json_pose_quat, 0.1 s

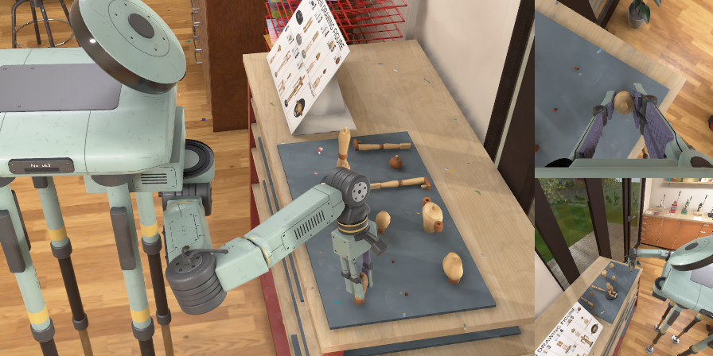R 605 -212 70, 17 -23 -96, -80 -60 0, 26. Base. Camera 348 -1246 1293, 4 75 -66, 100 -5 1
{"arm": {"position": [0.605, -0.212, 0.070], "rotation": [0.065, 0.886, -0.441, 0.126], "gripper": 0.026}, "base": [0.000, 0.000, 0.000]}

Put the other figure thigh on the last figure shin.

{"arm": {"position": [0.605, -0.211, 0.083], "gripper": 0.015}}
